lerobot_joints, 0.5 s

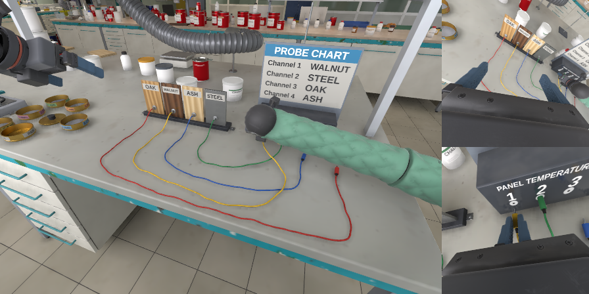R joints 76 22 -80 108 -152 93 82, 821 81 956, 76 -3 -64, -4 -100 0, 11. L joints -7 71 51 142 74 -90 -128, 511 507 1214, 81 2 -59, 18 -96 21, 110. Torso joints 602. Camera 143 32 1377, 77 25 -59, 31 -95 0
{"right_j1.pos": 75.5, "right_j2.pos": 21.5, "right_j3.pos": -79.9, "right_j4.pos": 108.2, "right_j5.pos": -151.7, "right_j6.pos": 92.7, "right_j7.pos": 81.6, "right_grip.pos": 10, "left_j1.pos": -7.0, "left_j2.pos": 71.2, "left_j3.pos": 50.6, "left_j4.pos": 141.7, "left_j5.pos": 74.2, "left_j6.pos": -90.3, "left_j7.pos": -128.0, "left_grip.pos": 100, "t1.pos": 602.3}

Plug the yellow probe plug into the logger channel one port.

{"right_j1.pos": 75.5, "right_j2.pos": 21.5, "right_j3.pos": -79.9, "right_j4.pos": 107.4, "right_j5.pos": -151.8, "right_j6.pos": 91.9, "right_j7.pos": 81.1, "right_grip.pos": 0, "left_j1.pos": -7.0, "left_j2.pos": 71.1, "left_j3.pos": 50.6, "left_j4.pos": 141.7, "left_j5.pos": 74.2, "left_j6.pos": -90.3, "left_j7.pos": -128.0, "left_grip.pos": 100, "t1.pos": 602.3}
